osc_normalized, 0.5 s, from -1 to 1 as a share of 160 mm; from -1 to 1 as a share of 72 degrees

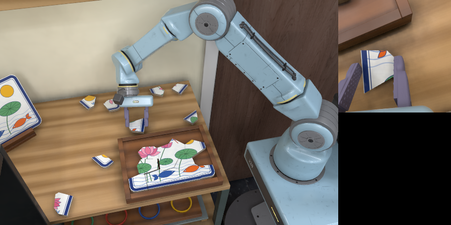R 552 -210 879, 12 62 -78, 98 -18 1, 48. Base. Camera 568 486 1648, -14 -67 -73, -98 21 -1

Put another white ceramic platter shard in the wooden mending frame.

[-0.213, 0.230, 0.241, 0.000, 0.006, 0.047, -0.21, 0.000, 0.000, 0.000]
